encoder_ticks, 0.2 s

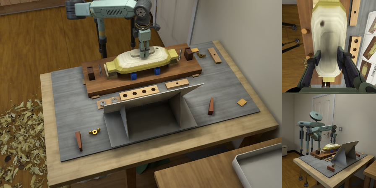R joints 65 111 -64 116 -59 101 -31, 601 -2 186, 0 1 -100, 100 0 0, 45. Torso joints 579. Base. Camera 1603 -308 1120, -61 18 -78, 28 96 1
2790,3309,1316,3366,1374,3202,1694,45,579,0,0,2048

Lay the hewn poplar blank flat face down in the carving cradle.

2812,3300,1338,3395,1394,3200,1704,32,580,0,0,2048
